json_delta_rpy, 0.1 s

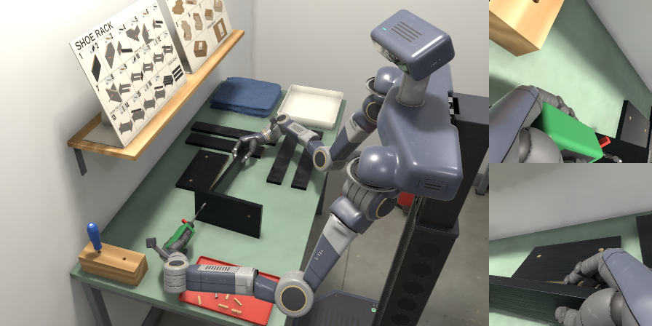R 565 -274 48, 9 84 -54, 99 -5 9, 9, tips 17 36 124, 24 61 125, 3 60 124, -13 59 120, -25 58 109. L 590 213 102, -2 -99 -10, -70 -6 71, 35, tips 12 -22 124, 23 -71 126, 4 -73 126, -13 -64 122, -28 -67 109. Base. Camera 131 1002 1093, 24 -75 -62, -95 -31 0

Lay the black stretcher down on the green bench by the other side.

{"right": {"grip": 0.00}, "left": {"grip": 0.21}}
